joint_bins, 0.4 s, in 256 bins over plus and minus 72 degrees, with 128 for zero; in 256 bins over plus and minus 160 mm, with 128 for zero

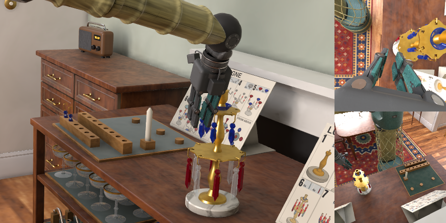R joints 143 82 24 96 115 70 -78, 628 -629 292, 5 34 -94, 99 -16 0, 22. Torso joints 847. Base. Camera -112 -1728 657, 49 83 -26, 87 -49 7

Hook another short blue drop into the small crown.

131 127 124 152 116 113 167 50 129 128 128 128
